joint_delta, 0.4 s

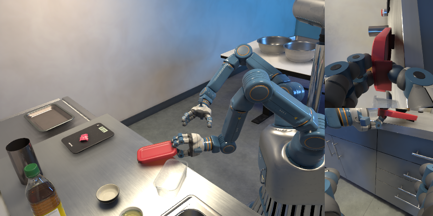R joints 48 46 45 113 49 34 -43, 498 -65 -4, 29 92 -26, 95 -31 0, 110, tips 0 -67 116, 15 66 117, -15 66 117. L joints -13 41 -16 128 10 -84 -12, 585 197 40, 98 17 7, 7 1 -100, 10, tips 0 16 114, 15 -16 117, -15 -17 117. Torso joints 60. Camera 477 1164 751, 14 -87 -47, -99 -10 -10

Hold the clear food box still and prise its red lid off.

R500500500500500500500499t500500500i500500500m500500500 L492474500505503521490490t500491495i500510495m500509495
